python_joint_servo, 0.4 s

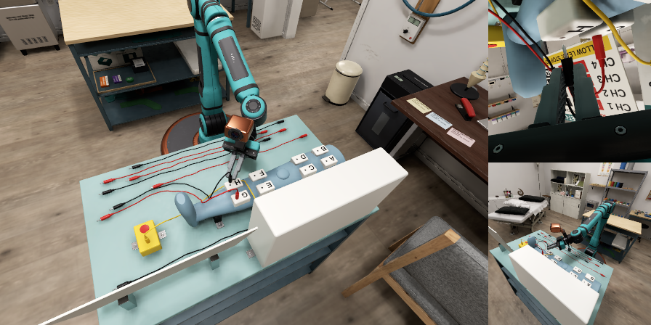R joints 21 -12 122 -73 39 89, 573 -344 993, 41 -80 -44, 89 45 0, 10. Base. Camera 900 -668 1651, -40 47 -79, 69 72 7
arm.servo_j([0.373, -0.215, 2.123, -1.268, 0.679, 1.558])
arm.gripper.move(0.010)
base.move(0.000, 0.000, 0.000)

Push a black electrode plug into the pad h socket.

arm.servo_j([0.370, -0.209, 2.138, -1.293, 0.675, 1.592])
arm.gripper.move(0.000)
